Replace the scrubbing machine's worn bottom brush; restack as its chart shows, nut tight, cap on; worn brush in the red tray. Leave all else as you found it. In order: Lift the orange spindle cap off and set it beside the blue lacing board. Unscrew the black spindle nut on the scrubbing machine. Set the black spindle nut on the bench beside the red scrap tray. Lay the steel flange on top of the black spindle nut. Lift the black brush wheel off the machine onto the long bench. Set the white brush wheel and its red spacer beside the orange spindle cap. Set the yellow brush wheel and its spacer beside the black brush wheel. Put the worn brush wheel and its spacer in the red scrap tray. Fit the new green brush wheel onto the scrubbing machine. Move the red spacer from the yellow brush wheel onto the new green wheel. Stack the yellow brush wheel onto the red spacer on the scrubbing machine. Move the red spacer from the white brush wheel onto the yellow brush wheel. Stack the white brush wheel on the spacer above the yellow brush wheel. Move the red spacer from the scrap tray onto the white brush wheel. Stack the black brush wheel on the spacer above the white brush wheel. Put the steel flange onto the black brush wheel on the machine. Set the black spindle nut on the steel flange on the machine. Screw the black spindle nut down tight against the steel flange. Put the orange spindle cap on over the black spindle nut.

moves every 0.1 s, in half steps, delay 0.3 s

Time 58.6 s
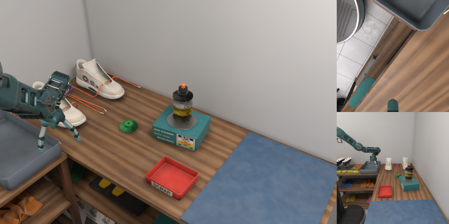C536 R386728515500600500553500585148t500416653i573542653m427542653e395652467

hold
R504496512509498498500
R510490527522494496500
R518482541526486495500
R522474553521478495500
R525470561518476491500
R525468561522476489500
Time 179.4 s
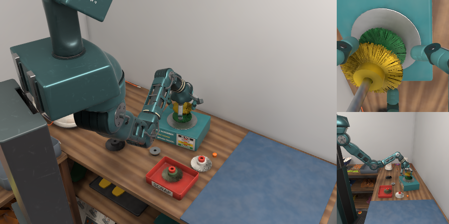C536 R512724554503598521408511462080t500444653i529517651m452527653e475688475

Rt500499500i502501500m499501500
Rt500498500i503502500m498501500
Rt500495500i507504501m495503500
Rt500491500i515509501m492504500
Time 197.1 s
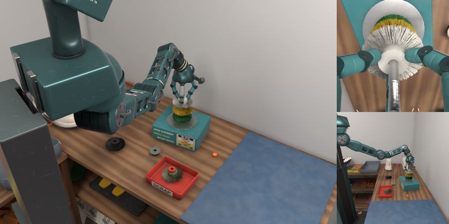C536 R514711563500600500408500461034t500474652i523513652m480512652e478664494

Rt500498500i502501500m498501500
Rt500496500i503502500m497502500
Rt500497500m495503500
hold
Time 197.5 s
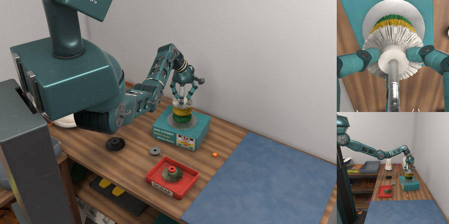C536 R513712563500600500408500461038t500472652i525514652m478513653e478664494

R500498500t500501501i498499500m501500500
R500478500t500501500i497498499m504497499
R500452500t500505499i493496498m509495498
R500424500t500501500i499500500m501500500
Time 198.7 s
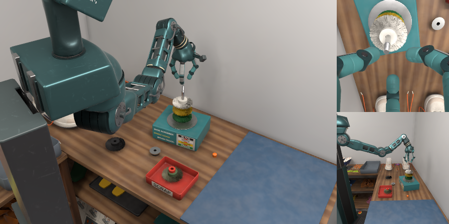C536 R513683558500600501408500462039t500472653i524514652m476514652e480657497

R488550402498506501500
R488566412498506501500
R488576419498506501500
R490582425497506500500
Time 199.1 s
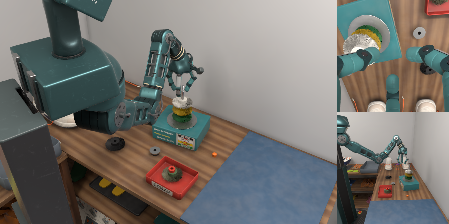C536 R509688538500600501406501465040t500472653i524514652m476514652e478674488

R490584428497506500500
R489584431498506501500
R491584430498506501500
R491584430500506500500
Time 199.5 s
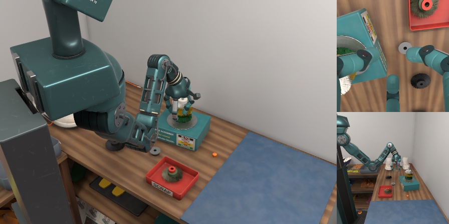C536 R507704521500600500405500469040t500472653i524514652m476514652e474690473

R489584431500506500500
R491586437500506500500
R493588446500506500500
R494580465
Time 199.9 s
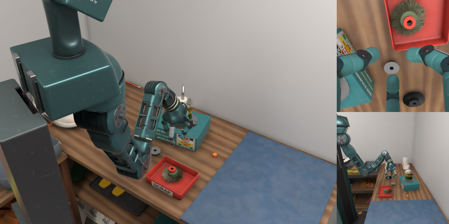C536 R504722506500600500404500473040t500472653i524514652m476514652e469702454

R497564482
R499536496
R500512500
hold
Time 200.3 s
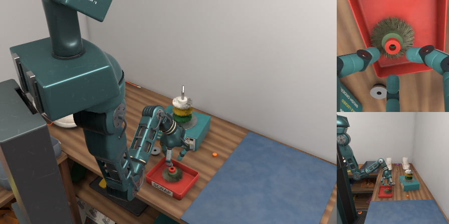C536 R502740496500600500403500477040t500472653i524514652m476514652e463708436

hold
R500520503
R500538507
R499540506
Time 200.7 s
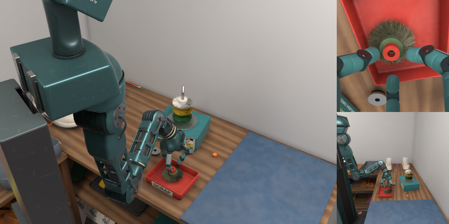C536 R502743496500600500403500477040t500472653i524514652m476514652e462709434

R500530503t500503500i498499500m502499500
R500518500t500506500i496498500m504498500
R502508499m504498500
Rt500506500i496498500m504497500
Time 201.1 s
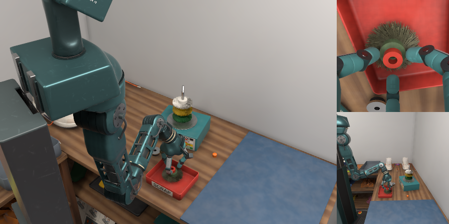C536 R502750497500600500403500477040t500472653i524514652m476514652e461709433

Rt500505500i496498500m504497500
Rt500505500i496498500m504497500
Rt500506500i496498500m505497500
Rt500503499i498499499m503498499
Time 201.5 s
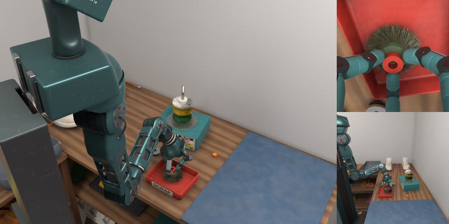C536 R502752496500600500403500477028t500479653i520512652m480511653e461709433

Rt500505497i494497497m506496496
Rt500504497
Rm506497497
R500496500m505497498
R500476500500498500500
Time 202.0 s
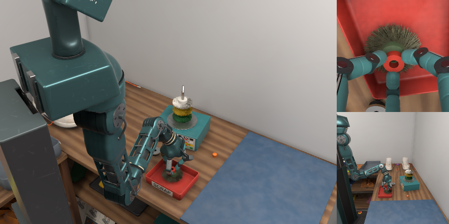C536 R502752496500600500403500477024t500482653i518511652m482510653e461709433

R500450503
R502422509500498500500
R504404519500496500500
R505400534
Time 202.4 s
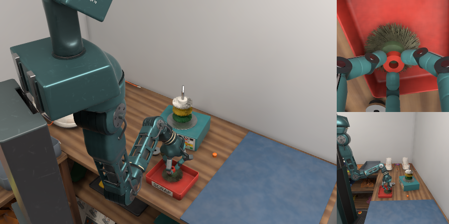C536 R502750496500600500403500476023t500482652i518510652m482510652e461709433

R507404547497496500500
R508410558497494500500
R510414567498494501500
R511416569500494500500
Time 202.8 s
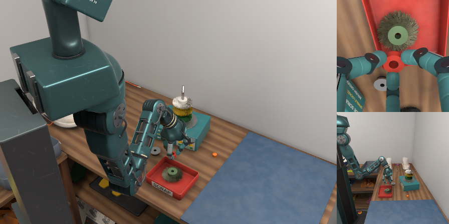C536 R503731500500600501403500474023t500482652i518510652m482510652e465706443

R511416569500494500500
R510418567500496500500
R511418569501496502500
R512418571501494502500
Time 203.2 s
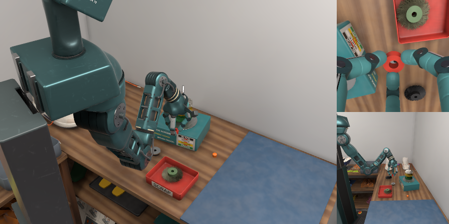C536 R505711514500600500405500470023t500482652i518510652m482510652e471697463

R512422573502494499500
R512440583502494499500
R514462594
R517490601500496500500
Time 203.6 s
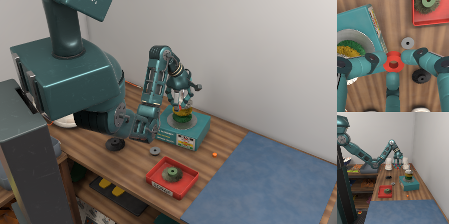C536 R508693529499600499406499466023t500482652i518510652m482510652e477683480

R517512601502496499500
R513518585503496500500
R509514563
R505508534
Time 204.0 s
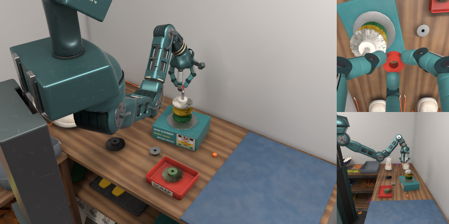C536 R512685549500600499407499463023t500482652i518510652m482510652e479666493

hold
hold
hold
hold
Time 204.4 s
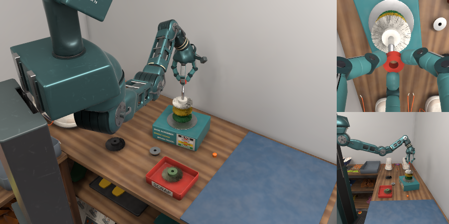C536 R514687563499600499408499461023t500482652i518510652m482510652e480655498

R501502502
R503502500
hold
hold
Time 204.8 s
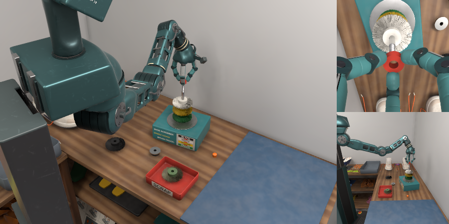C536 R514687563500600500408499461023t500482652i518510652m482510652e480655498

R500500500
hold
R500502500
R498510501
R500520503499498498500
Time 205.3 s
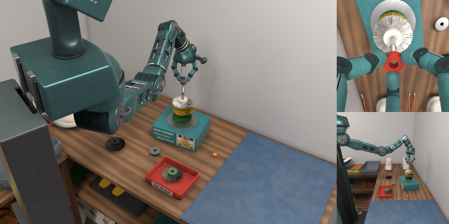C536 R514688563500600500408500461023t500482652i518510652m482510652e480655498

R501526502
R500528500
R500530500
R500530500
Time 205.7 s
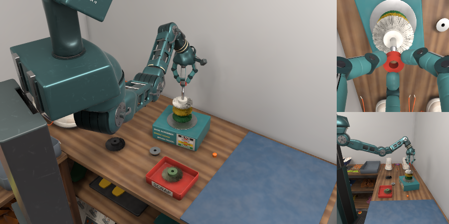C536 R514691563500600499408500461023t500482652i518510652m482510652e480656497

R500528500
R500530500
R500540500
R500546500
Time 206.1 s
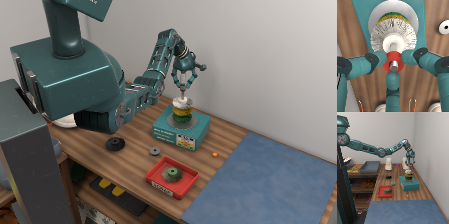C536 R514696563500600499408500461023t500482652i518510652m482510652e479659496

R502540499
R500526500t500503499i496498499m504498499
R500514500t500501500i499499500m501499500
R500506500t500499500i501500500m499500500
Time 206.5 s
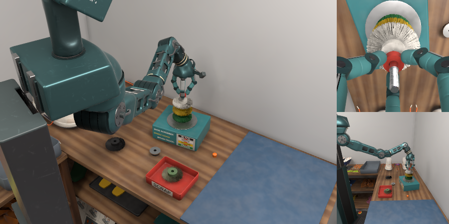C536 R514705563500600499408500461023t500482652i518510652m482510652e479662495

Rt500499500
Rt500498499i502501499m498501499
R500500500t500497500i502501500m498501500
Rt500494500i504502500m496502500
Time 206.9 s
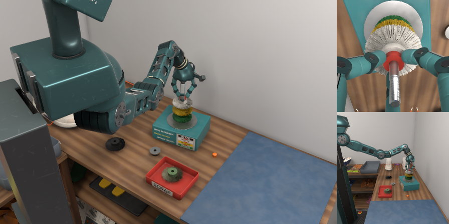C536 R514709563500600499408500461026t500481653i519511653m481511653e479663495

hold
Ri502501500m498501500
hold
R499498498
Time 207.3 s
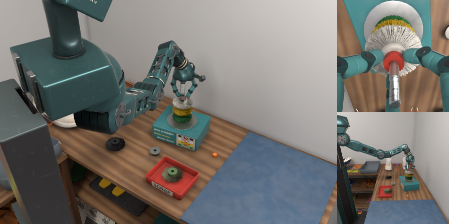C536 R514709563500600499408500461033t500476653i522513652m478513652e479663494

hold
hold
hold
R500478500t500494500i505503500m495503500
R500450500t500491500i508504500m492504500
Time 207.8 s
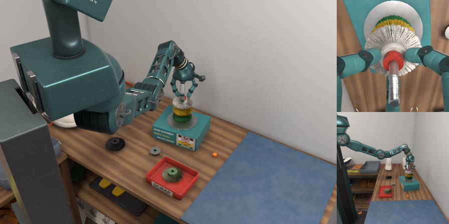C536 R514708563500600499408500461036t500474653i523513652m477513652e479663494

R500422500t500492500
R499408498
R493410498
R484426495500498500500
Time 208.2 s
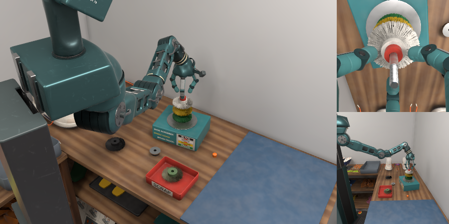C536 R514701563500600499408500461048t500467653i528516652m472516652e479662495

R459456488500494500500
R433482480500492500500
R412506475498488501500
R405518473498486501500
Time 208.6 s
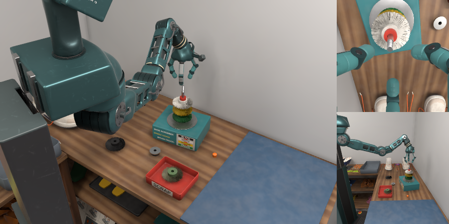C536 R511684562501600500409501460054t500465653i530518652m470518652e479655498

R405534473500484500500
R411546473500484500500
R419560475498484501500
R426568477498484501500
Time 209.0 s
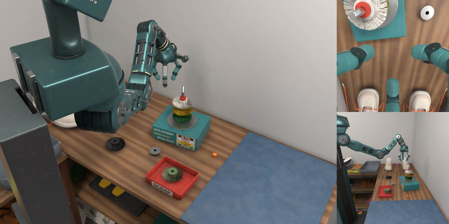C536 R495685558500600500412500452054t500465653i531518652m470518652e470664496

R427574479498484501500
R429576480500482500500
R430576479500482500500
R430574479500484500500
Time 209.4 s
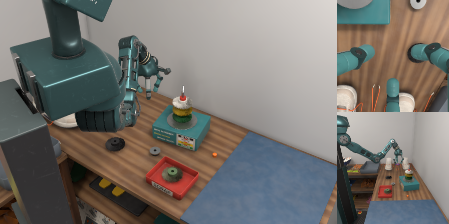C536 R475699552501600500419500441054t500465653i531518652m470518652e460677489

R431576481500484500500
R431576481501484502500
R430576479500484503500
R433576480498484501500
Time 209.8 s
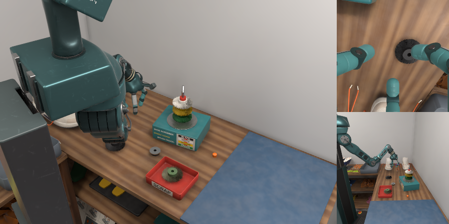C536 R459715548501600500428501431054t500465653i531518652m470518652e452687479

R440580482500484500500
R449582485500488500500
R467574489501492502500
R486556495
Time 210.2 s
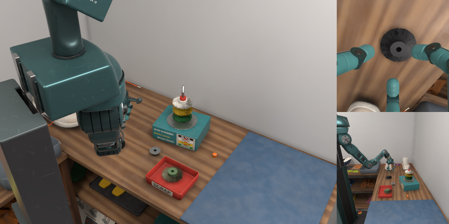C536 R444732544501600499437500423054t500465653i531518652m470518652e447694470

R496532498
hold
hold
hold
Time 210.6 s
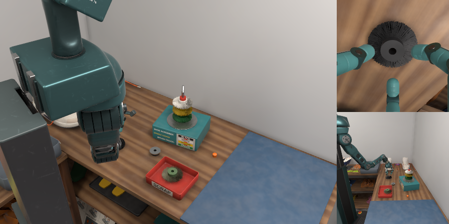C536 R438747543500600500441500420054t500465653i531518652m470518652e445697465

R502520499
R500538500
R500540500
R500530500t500503500i498499500m502499500
R500518500t500505500i496498500m504497500
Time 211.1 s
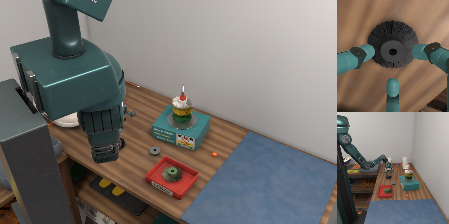C536 R438748543500600500441500420054t500465653i531518652m470518652e445697465

R500508500t500505500
Rt500505500i496498500m504497500
Rt500505500i496498500m504497500
Rt500505500i496498500m504497500
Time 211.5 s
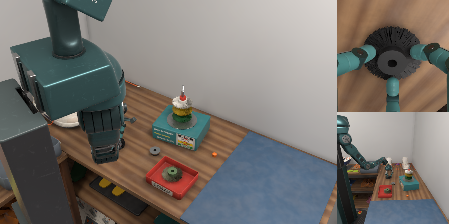C536 R438755543500600500441500420050t500467653i529517652m471517652e445697465

Rt500505500i496498500m504497500
Rt500505500i496498500m505497500
Rt500501500i499500500m501499500
R500496500t500504498i495497498m505497498
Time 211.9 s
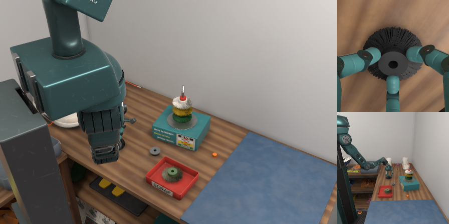C536 R438756543500600500441500420038t500474653i524514652m476514653e445697465

R500476500t500507497i491495496m509495496
R503450500500504500500t500510496i488493495m512493494
R510422503500508500500t500509496i489494495
R519402506500510500500
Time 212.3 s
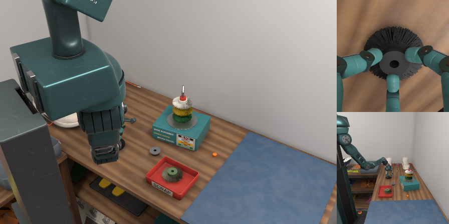C536 R438755543500600500441500420035t500476653i523513652m478513653e445697465

R535398511499512498500t500508497
R551404515499514498500
R562410517500514500500
R569416519500514500500
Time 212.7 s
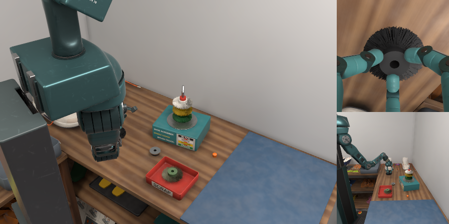C536 R441737544500600501436500423033t500477652i522513652m478512652e445696467

R571420520498516501500
R571420520497516500500
R571418520499514498500
R571418522500514500500
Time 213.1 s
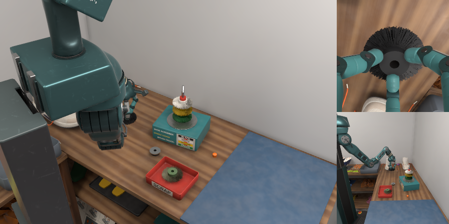C536 R455718547500600500428500431033t500477652i522513652m479512652e449691475

R571418522500516500500
R571420520499516498500
R571420520500516497500
R575426522502514499500
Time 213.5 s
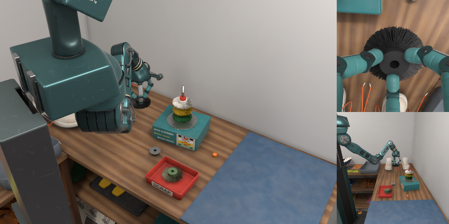C536 R468702551500600500422500438033t500477652i522513652m479512652e456681485

R585442524500514500500
R595464527500516500500
R600490528500516500500
R600510528502514499500
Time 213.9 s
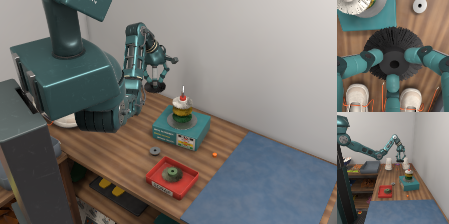C536 R487684556500600500414500449033t500477652i522513652m479512652e464669494

R584516523502510499500
R560514518502508499500
R530508510
R510502503
